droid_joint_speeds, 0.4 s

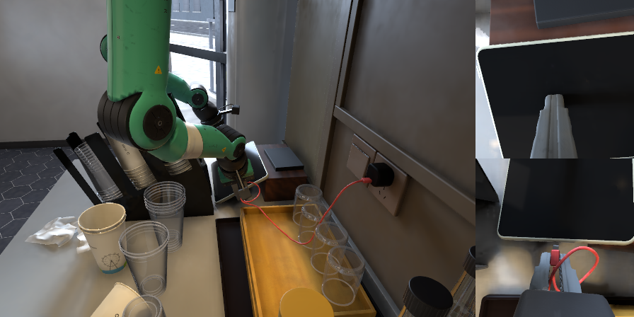R joints -46 -19 88 14 -41 -55, 148 12 54, 21 45 -87, 97 0 24, 11. L joints 2 -38 102 1 -34 -3, 155 201 71, 49 0 -87, 0 -100 0, 0. Torso joints 541. Base. Camera 39 -666 520, 12 88 -46, 99 -13 2

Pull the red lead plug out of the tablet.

[0.16, -0.07, 0.04, 0.11, -0.02, -0.22, 1.00, 0.00, 0.00, 0.00, 0.00, 0.00, 0.00, 1.00, 0.000, 0.000, 0.000, 0.000]
